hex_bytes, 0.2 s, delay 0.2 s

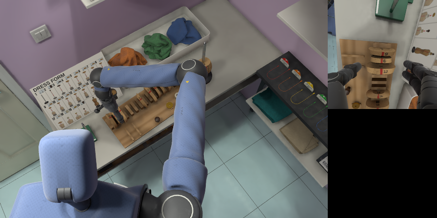R -351 1548 780, -1 99 10, -62 -9 78, 111, tips 0 -68 177, 15 66 178, -15 66 178. Base. Camera 1668, -5 89 45, 100 5 0

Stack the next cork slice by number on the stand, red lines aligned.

8217F996A82B7FB7FB7978008197FA80079880080079E7FC800800800
